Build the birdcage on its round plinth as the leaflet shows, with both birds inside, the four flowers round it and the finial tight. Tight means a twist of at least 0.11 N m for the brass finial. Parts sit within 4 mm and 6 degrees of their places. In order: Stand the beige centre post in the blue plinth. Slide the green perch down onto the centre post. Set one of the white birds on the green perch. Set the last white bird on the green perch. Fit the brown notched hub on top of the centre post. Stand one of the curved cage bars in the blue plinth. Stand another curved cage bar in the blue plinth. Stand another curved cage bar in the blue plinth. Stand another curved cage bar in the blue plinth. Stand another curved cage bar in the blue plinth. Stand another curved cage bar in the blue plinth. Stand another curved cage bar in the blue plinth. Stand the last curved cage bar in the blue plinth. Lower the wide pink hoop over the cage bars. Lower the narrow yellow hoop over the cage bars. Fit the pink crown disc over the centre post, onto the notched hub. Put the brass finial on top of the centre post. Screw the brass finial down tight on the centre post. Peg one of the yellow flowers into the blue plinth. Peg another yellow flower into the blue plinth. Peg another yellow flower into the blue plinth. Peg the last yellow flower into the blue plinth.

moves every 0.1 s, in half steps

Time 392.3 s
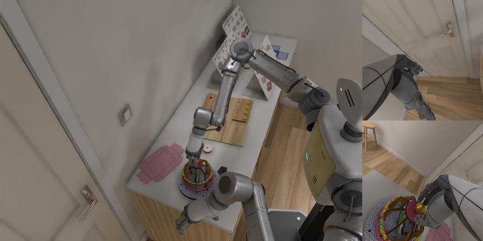C546 R498772442499600500455500410032t515527634i526574635m507574635r489544569e557669517 L498722345500600500597500523104t509510633i525388635m506387635r489387631e554693269

R506500498502464500500
R508500499502446500500
R506498502502432498500
R504496500500424498500
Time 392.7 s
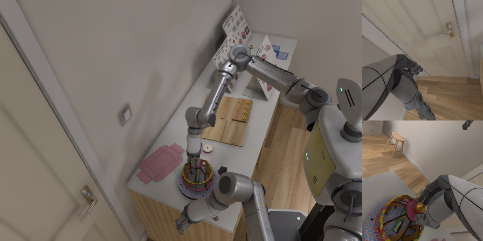C546 R499772442499600501492501400031t515527634i525574635m506574635r489544571e555682520 L498722345500600500597500523104t509510633i525388635m506387635r489387631e554693269

R504498498500410498500e457568461
R504500498502396498500
R502498498502392498500e439542419
R502498500502404498500
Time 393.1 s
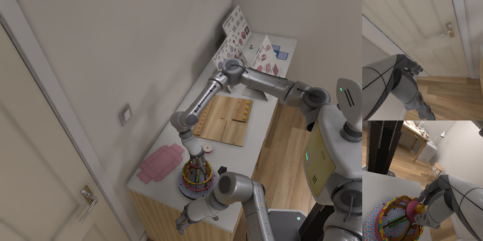C546 R499772442498600499562500422031t515527634i525574635m506574635r489544571e546694510 L498722345500600500597500523104t509510633i525388635m506387635r489387631e554692269

R504498502502446498500
hold
hold
R502500504502500500500t500502500i500498500m500498500
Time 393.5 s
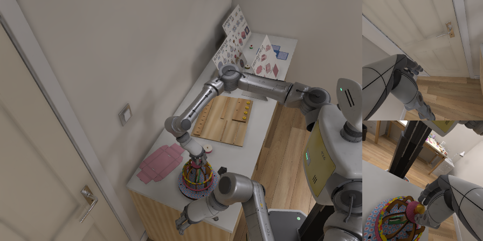C546 R499772442500600499579500438031t515527634i525574635m506574635r489544571e543696505 L498722345500600500597500523104t509510633i525388635m506387635r489387631e554692269

Rt501505500i500496500m500495500
Ri500496500
R502498500t501504500i500496500m500495500
Rt501503500i500496500m500495500
